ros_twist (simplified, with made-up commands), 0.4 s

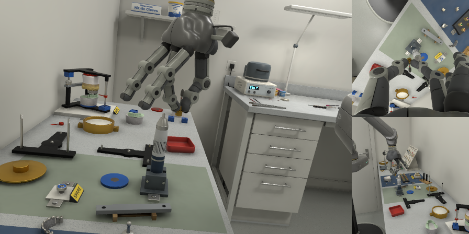R 457 -57 1057, 4 7 -100, 50 86 8, 3, tips 0 -17 175, 30 111 168, 0 10 177, -30 111 167. Camera 293 502 1181, 28 -92 -26, -94 -32 13

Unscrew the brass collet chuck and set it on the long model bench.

twist: {linear: {x: -0.014, y: -0.015, z: -0.025}, angular: {x: 0.00, y: 0.01, z: -1.89}}
gripper: {position: 0.000}
thumb: {thumb_x: 0.000, thumb_y: 0.000, thumb_z: 0.000}
index: {index_x: 0.000, index_y: 0.000, index_z: 0.000}
middle: {middle_x: 0.000, middle_y: 0.000, middle_z: 0.000}
ring: {ring_x: 0.000, ring_y: 0.000, ring_z: 0.000}
